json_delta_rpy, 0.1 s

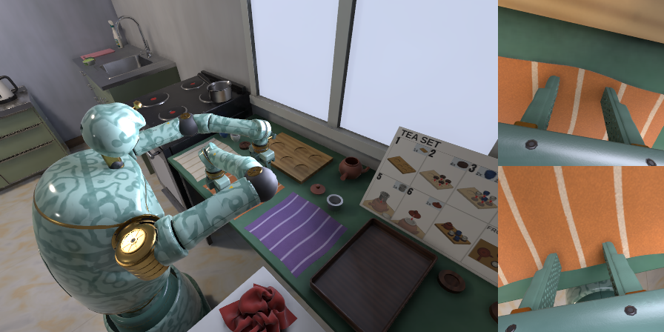R 435 8 799, 0 1 -100, 3 -100 -1, 47. L 649 15 803, 0 -1 -100, 6 -100 1, 47. Base. Camera 200 -675 1519, 37 68 -64, 82 -56 -12

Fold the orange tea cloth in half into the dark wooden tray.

{"right": {"position": {"x": -0.7, "y": 0.0, "z": -1.3}}, "left": {"position": {"x": 0.0, "y": 0.0, "z": -1.3}}}
